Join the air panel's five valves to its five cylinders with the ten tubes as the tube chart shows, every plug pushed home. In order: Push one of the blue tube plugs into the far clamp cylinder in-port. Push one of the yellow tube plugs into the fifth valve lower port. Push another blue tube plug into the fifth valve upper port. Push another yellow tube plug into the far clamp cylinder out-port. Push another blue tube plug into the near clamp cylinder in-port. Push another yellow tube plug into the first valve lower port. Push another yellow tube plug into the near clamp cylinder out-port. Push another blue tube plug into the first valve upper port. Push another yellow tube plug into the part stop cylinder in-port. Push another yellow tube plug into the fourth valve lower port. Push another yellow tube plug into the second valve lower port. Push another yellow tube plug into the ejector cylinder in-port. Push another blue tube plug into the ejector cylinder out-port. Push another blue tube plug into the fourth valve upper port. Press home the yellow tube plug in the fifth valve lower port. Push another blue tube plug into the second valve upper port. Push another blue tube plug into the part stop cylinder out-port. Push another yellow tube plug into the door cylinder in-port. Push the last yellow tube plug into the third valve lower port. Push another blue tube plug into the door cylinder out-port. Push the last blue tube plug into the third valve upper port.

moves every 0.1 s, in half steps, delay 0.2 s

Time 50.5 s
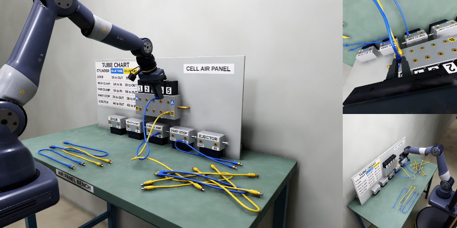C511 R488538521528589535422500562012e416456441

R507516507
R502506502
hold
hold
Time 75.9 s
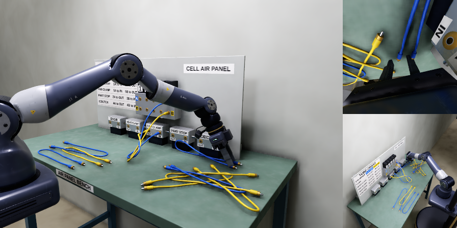C511 R557594471544588483536500593038e463506447

R498506498
hold
hold
R498502498500500500462
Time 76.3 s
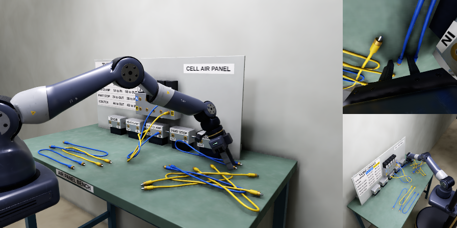C511 R557597471545588483536500593038e463507448

hold
hold
hold
hold
hold
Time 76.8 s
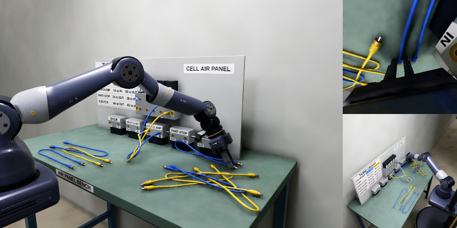C511 R557597471545588483536500593016e463507448

hold
hold
hold
hold
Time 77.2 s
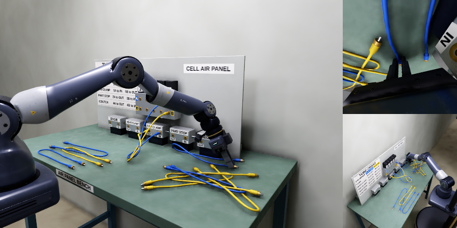C511 R557597471545588483536500593012e463507448

R500490498
R498478498
R490456499
R478442502500496500500
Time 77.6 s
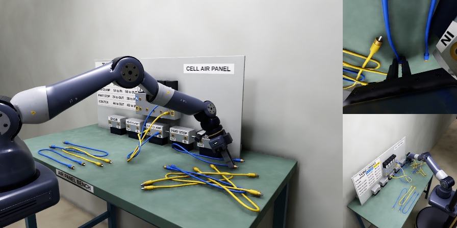C511 R557596471545588483536500593012e463507448

R454436505500492500500
R430436508500486500500
R409444512500482500500
R391452512500480502500
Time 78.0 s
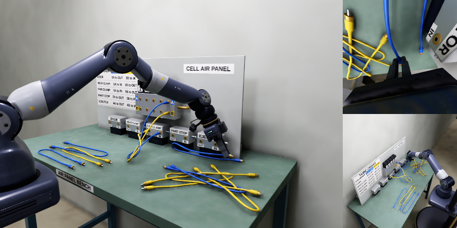C511 R551584472546588485532500595012e459496446

R383458513500478502500
R385458512500478502500
R385458512500478502500
R383458513500478502500
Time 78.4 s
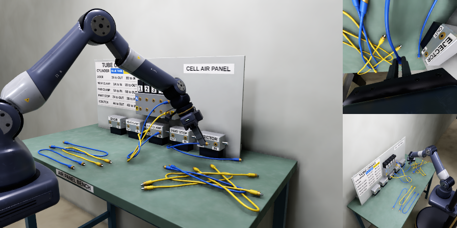C511 R527574475548588492517500599012e444474444

R383458513500478502500
R383458515500476502500
R385460514498476502500
R385460514500478502500
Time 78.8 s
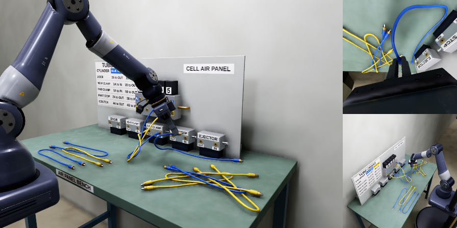C511 R502565478548588500500500600012e426459439

R383462513500478502500
R383468513500478502500
R381478515500476502500
R381486515500476502500
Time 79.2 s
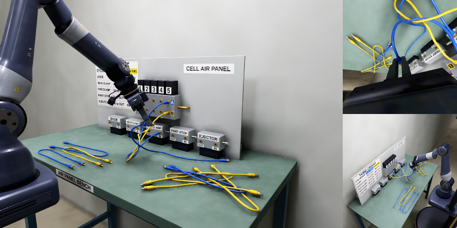C511 R476557482547588508483500598012e408450431

R379496515498476502500
R379502515498476502500
R377504515500478502500
R379504515500480502500
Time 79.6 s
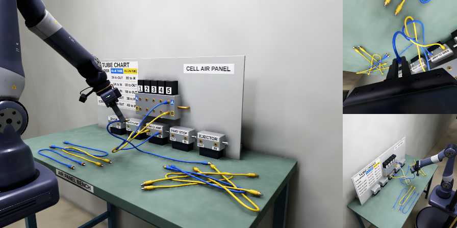C511 R450555485545588516465501594012e394446423

R379506515500486502500
R383506519500490502500
R404508528500490502500
R434512543500490502500
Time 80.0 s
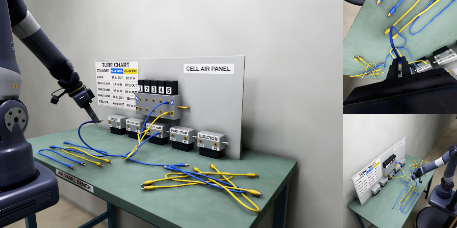C511 R424556488542588522454500589012e388444417

R479516565500486502500
R515520583500482502500
R544522594500480502500
R561522600500478502500
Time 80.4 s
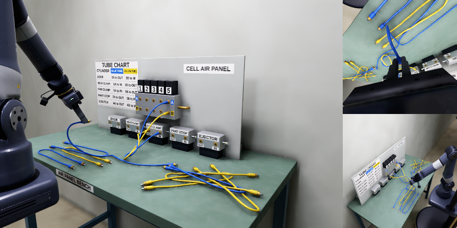C511 R413559499540588525446500584012e386445424

R567522601500476500500
R569524603502476500500
R567524603502478500500
R569522603502478500500
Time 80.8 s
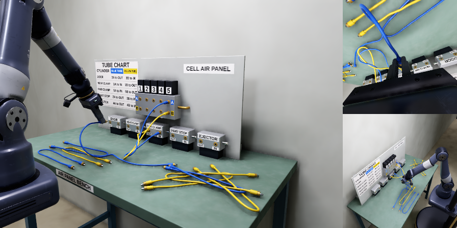C511 R426564521534589530432501574012e392451442

R565524598502482500500
R560528590502488500500
R550536573
R540540556502498500500
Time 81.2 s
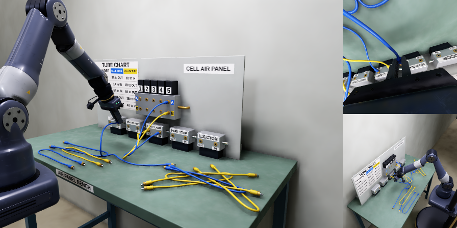C511 R440570542529589535423500563012e402461458

R528540537
R521538524
R514528515
R509516509
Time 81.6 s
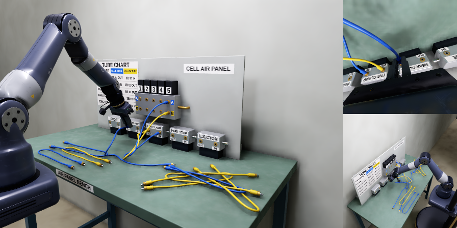C511 R448578553528589536422500562012e408471470

hold
hold
hold
hold
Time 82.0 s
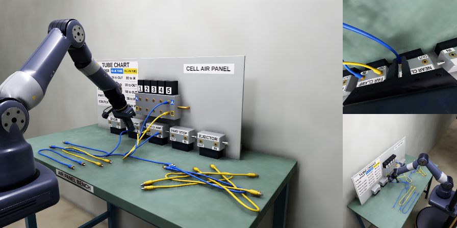C511 R450582555529589536422500562012e410475473

hold
hold
hold
R502498496
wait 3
R502498502502498498500
R505500506
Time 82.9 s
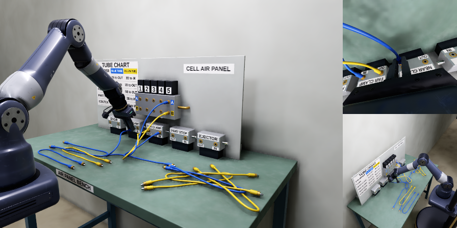C511 R450582555529589536422500562012e410475473

R509500511504498498500
R511498513504498498500
R511498513
R511498513
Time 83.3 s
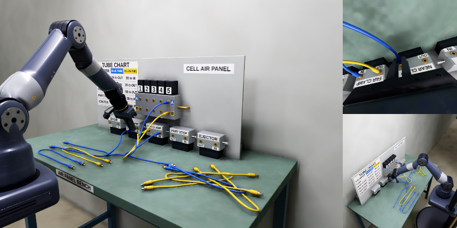C511 R451582557529587538421500561012e410476474

R511498513
R512496515
R514496515
R514498517
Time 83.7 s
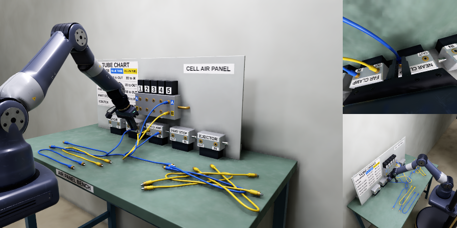C511 R453582559529588538421500561012e412478475

hold
hold
R502498502
R497498494
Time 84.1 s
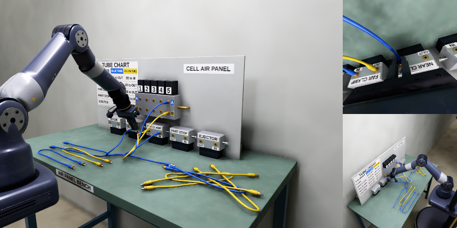C511 R454582560529588537421500561012e412479476

hold
R497496494
hold
hold
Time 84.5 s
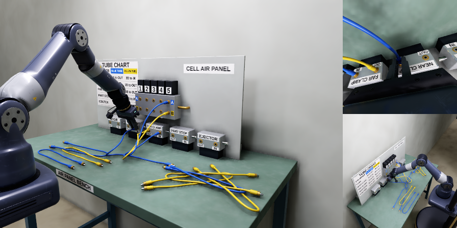C511 R454582560530587539420500561012e412478475

R500498496500500500517
R500496496
R497488494
R495478490
R490464483
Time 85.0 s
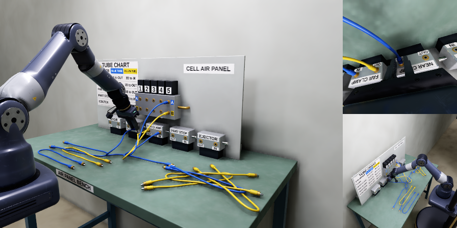C511 R454582560530587539421500561026e412478475

R486456479
R488460481
R493470487
R495484492
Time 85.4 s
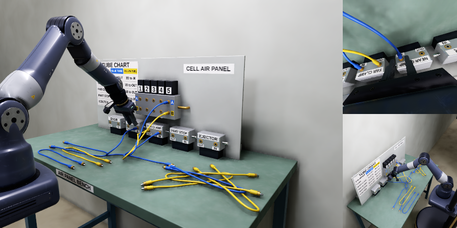C511 R451574557530587539420500561029e410473471

hold
hold
hold
hold
R499492494
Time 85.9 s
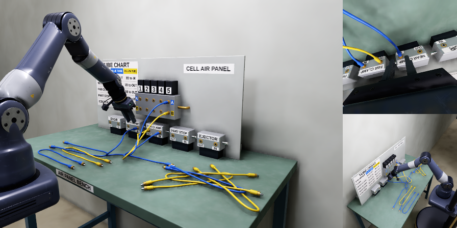C511 R450572556530587539420500561029e408471469

R495482488
R490468481500502500500
R487458473500506500500
R488456463500516500500
R487460451500528500500
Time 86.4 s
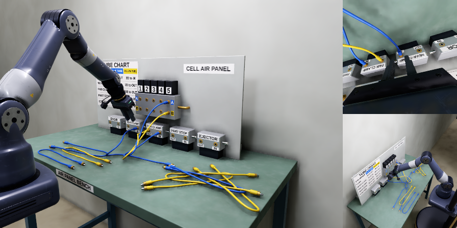C511 R449568554530587539421500561029e407468466

R488474441500542500500
R489488431498552500500
R490496427498558500500
R490500427498560500500
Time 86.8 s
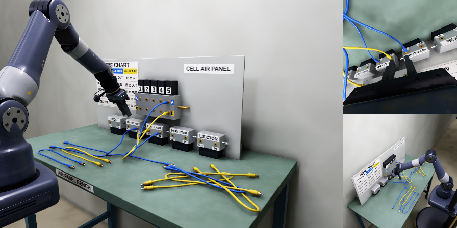C511 R446560545537587532435500576029e403461459

R490504425500562502500
R490504425500562502500
R490504425498560500500
R488504427498560500500
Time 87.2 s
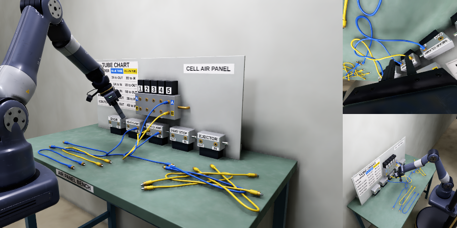C511 R444561529546588513473500596029e399458456

R486504425500560502500
R484504423500560502500
R484504423500558502500
R483508421500554502500
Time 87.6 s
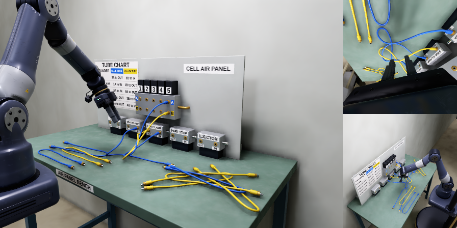C511 R441562513546588492519500598029e397457454

R483522421500542502500
R484538425500532500500
R488562443498518500500
R492582461498508500500
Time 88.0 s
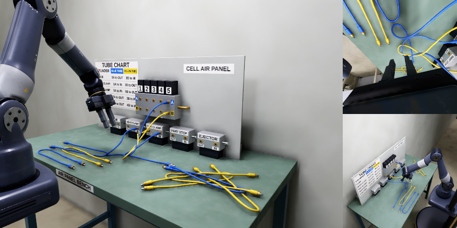C511 R437565496538589476555500584029e398455450

R498584480
R499574492
R500552498
R500528500
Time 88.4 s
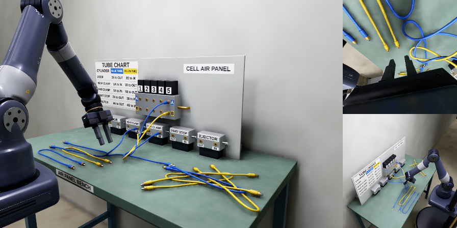C511 R435580488536589471562500579029e400459457

R500512498
hold
hold
hold
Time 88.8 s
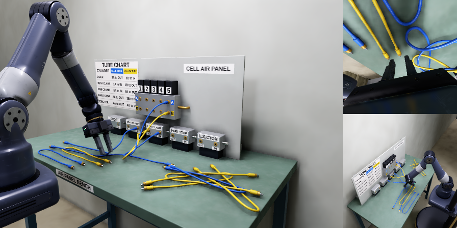C511 R435589488536589471562500579029e402464463

R502508500502498500500
R502518500502494500500
R502530498500492500500
R502534498500494500500
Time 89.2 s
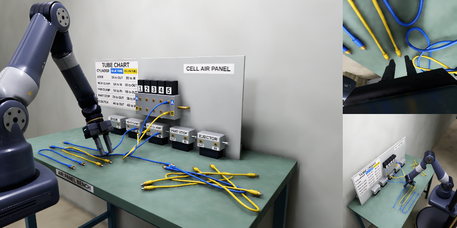C511 R436590488536589473561500580029e402464463

R502530498500496500500
R500520498
R500510498
hold
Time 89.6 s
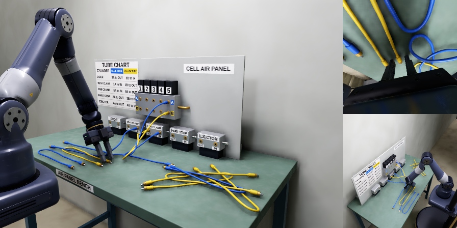C511 R436597488538589474557500582029e403468467

hold
R500500498500500500472
hold
R500500498
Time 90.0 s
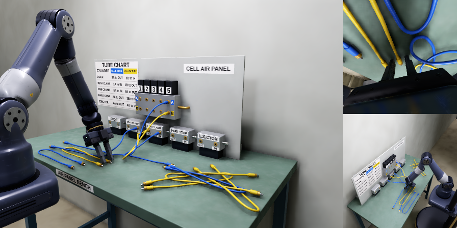C511 R436597488538589474557500582028e403469468

hold
hold
hold
hold
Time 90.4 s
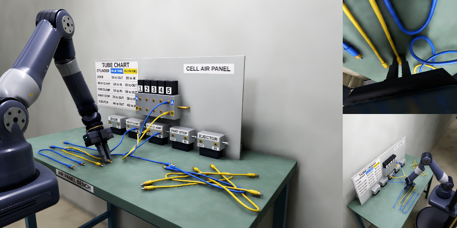C511 R436597488538589474557500582011e403469468

hold
R500488498
R500474498
R502452498
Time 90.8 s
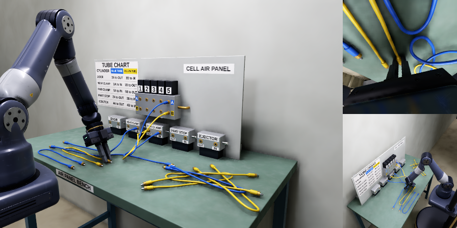C511 R436597488538589474557500582011e403469468

R502430498
R500410498
R500398502500498500500
R505402512500488500500
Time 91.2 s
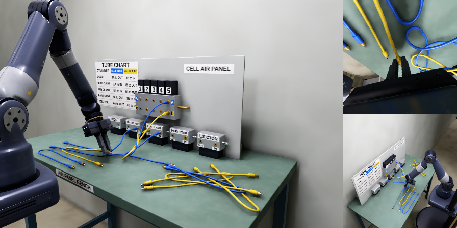C511 R436585488538589474557500582011e401463461

R509416523500478500500
R514438539498466500500
R518456550498456500500
R519468560500446500500
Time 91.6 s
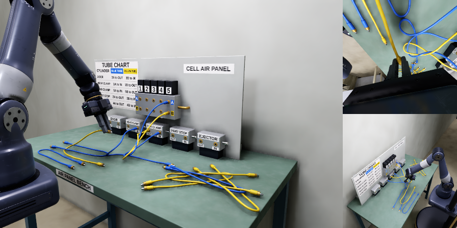C511 R437565491540589479547500588011e397453447

R519476564502442500500
R517476567502442500500
R517476567502442500500
R517476567500442500500
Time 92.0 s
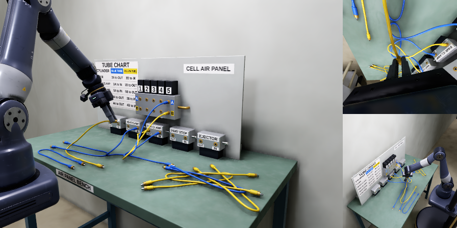C511 R441559505546589496509500600011e396452445

R517476565500442500500
R515478565502442502500
R515476563502442502500
R515474567500442500500
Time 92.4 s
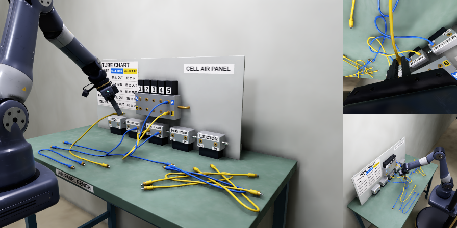C511 R444554520543589515466500594011e397452445

R515474569500444500500
R516478571502454500500
R520486570502466500500
R521502564500480500500
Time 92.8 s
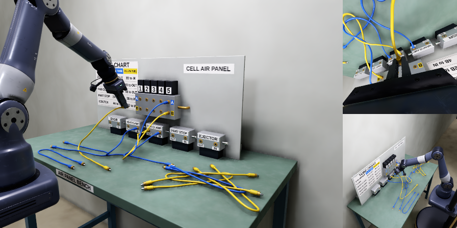C511 R448548535533589532431500572011e401454447

R524516554500490500500
R522528538
R517534524
R512526515
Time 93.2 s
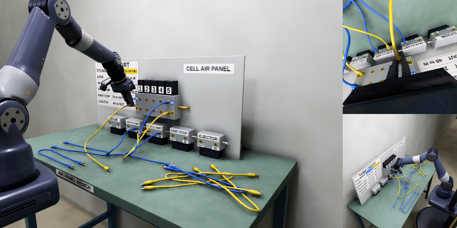C511 R453550548529589536422500562011e405460456

R507516507
R504506502
hold
hold
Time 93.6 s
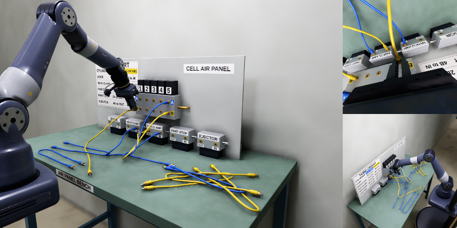C511 R455556551529589536422500562011e408464461

hold
hold
hold
R502498502502498500500
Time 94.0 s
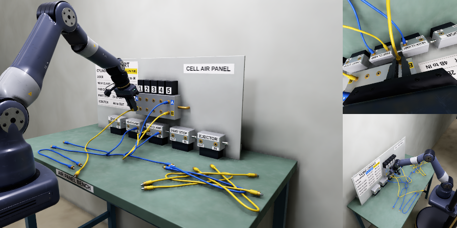C511 R455556551529589536422500562011e408464461

R505498506
R509500511504496498500
R511500513
R513500513504498498500
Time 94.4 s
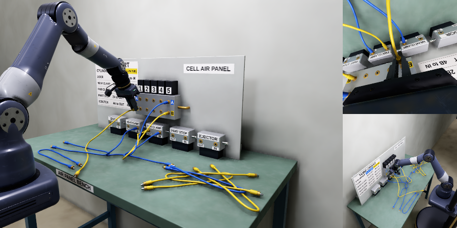C511 R456556553529588537421500561011e409465461

R513498513
R511496513
R512496515
R512496515
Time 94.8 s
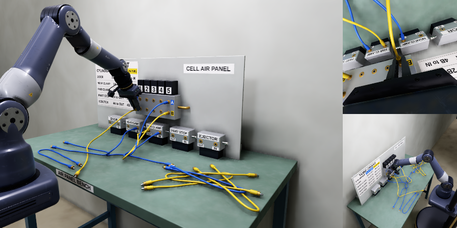C511 R458556555529587539420500560011e410466463

R512496515
hold
hold
hold
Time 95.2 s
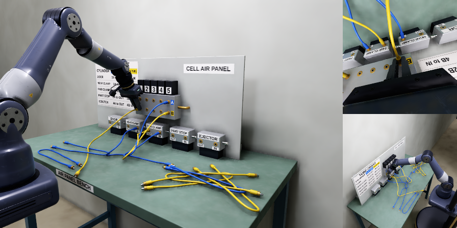C511 R459556557529588538420500561011e411468465

hold
R502498502
R497498494
hold
hold
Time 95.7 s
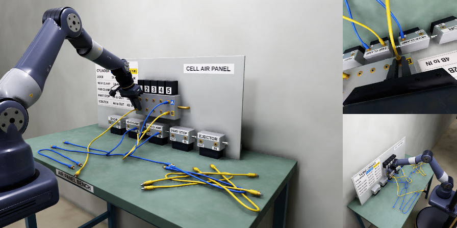C511 R459556557529588538420500561011e411468465

R497496494
hold
hold
R498498496498500500517
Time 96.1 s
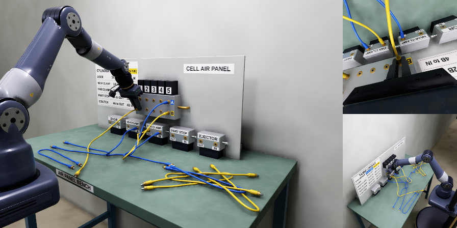C511 R459556557530587539420500560011e410467464

R500496498
R497488494
R495478488
R490464483
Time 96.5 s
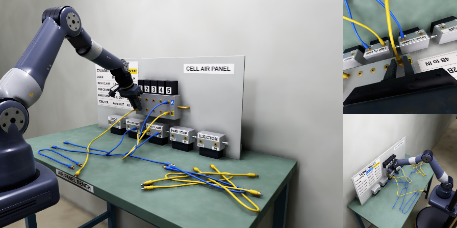C511 R459556557530587539420500560026e410467464

R486458479
R488460481
R491470487
R495484492
